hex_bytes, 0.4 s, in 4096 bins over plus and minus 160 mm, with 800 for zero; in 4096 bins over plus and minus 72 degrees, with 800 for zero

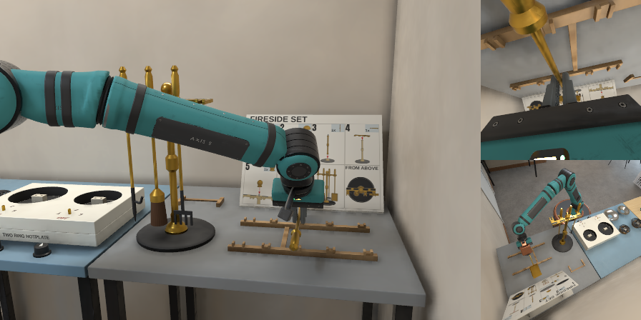R 132 358 915, 11 82 57, -98 -1 20, 8. Base. Camera 425, 0 23 97, 100 2 0

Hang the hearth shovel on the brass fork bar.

7AF94867D7D17CCA27FF1800800800
